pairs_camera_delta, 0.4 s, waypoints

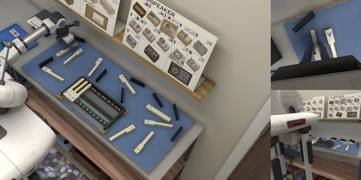R -362 -240 1909, 7 45 89, 72 60 -36, 27. Base. Camera 1480, 7 -58 -81

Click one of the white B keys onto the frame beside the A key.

position x=+0 y=+7 z=+12 grip=-27 | base forward=+0 left=+0 turn_left=+0.0
